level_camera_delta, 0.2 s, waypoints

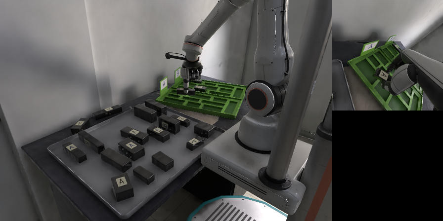R 105 475 1156, -2 100 -2, 10 2 99, 14, tips 22 41 176, 22 90 178, 9 64 89, -14 60 80, -31 60 72. Camera 573, 0 46 89, 100 0 0

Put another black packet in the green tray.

R525519540502525497486t504532489i506468488m500500501r500500500l501500500
